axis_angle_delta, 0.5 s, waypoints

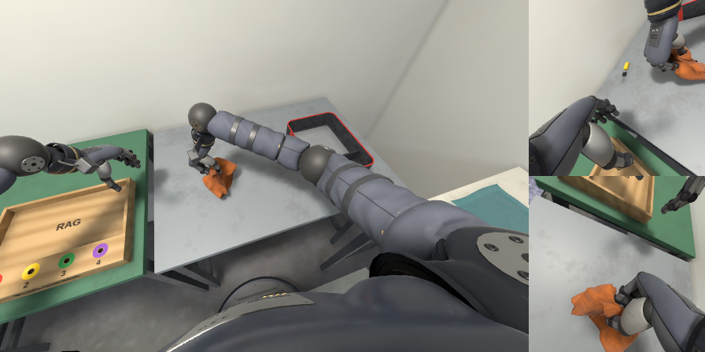R 536 51 75, -12 -38 -92, 28 87 -40, 9, tips 15 27 126, 21 52 126, 4 50 127, -13 47 122, -28 49 110. L 532 289 151, -2 0 -100, -90 44 2, 70, tips 15 -5 125, 21 -89 125, 4 -89 125, -12 -89 121, -28 -91 109. Head -15 55. Camera 120 -18 606, 55 -15 -82, -26 -97 0

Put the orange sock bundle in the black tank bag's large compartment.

right position: -0.1 0.0 7.7; rotation: 0.48 0.78 0.40 0.1; gripper: 0.0; thumb: 0.2 2.6 -0.8; index: -0.1 -1.0 -0.4; middle: 0.1 -0.7 -0.4; ring: 0.0 0.1 -0.1; little: 0.0 0.0 0.0
left gripper: 7.0; thumb: 0.0 0.0 0.0; index: 0.0 0.0 0.0; middle: 0.0 0.0 0.0; ring: 0.0 0.1 0.0; little: 0.0 0.0 0.0
